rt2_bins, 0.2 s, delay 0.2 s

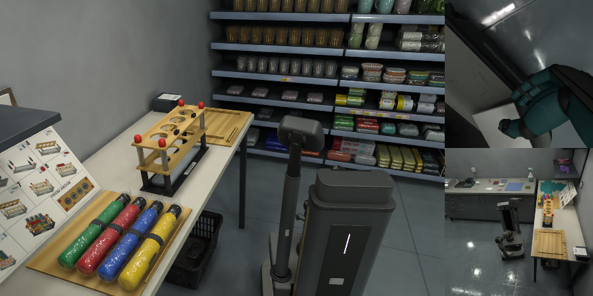R 252 -37 250, -91 0 -42, 42 0 -91, 31, tips 12 18 104, 18 61 106, 4 62 105. Base. Camera -883 332 1524, 86 6 -51, 6 -100 -2

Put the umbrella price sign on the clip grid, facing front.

0 128 128 128 128 128 128 201 128 130 128 128 125 128 128 126 128 128 128 128
